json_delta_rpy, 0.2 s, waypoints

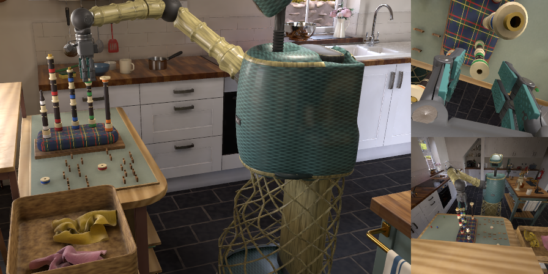R 776 -278 302, -1 0 -100, 17 -98 0, 52. Base. Camera 724 1599 741, -22 -91 -36, -97 23 1

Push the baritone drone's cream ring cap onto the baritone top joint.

{"arm": {"position": {"x": 3.7, "y": 23.8, "z": 17.8}, "rotation": {"roll": -0.2, "pitch": -0.1, "yaw": -6.3}, "grip": 0.51}}
